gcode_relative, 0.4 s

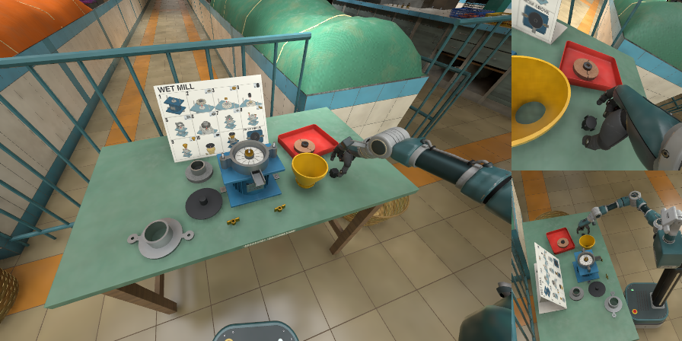R 608 -345 53, -1 16 -99, 100 -1 -2, 47, tips 15 4 124, 15 89 125, 6 43 74, -10 40 66, -21 39 60. Base. Head -3 47. Camera 132 -10 568, 67 -4 -74, -6 -100 0

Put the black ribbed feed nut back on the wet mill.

G91 G1 X0.5 Y2.5 Z-0.1 A-7.0 B-0.7 C-2.2 S47.4
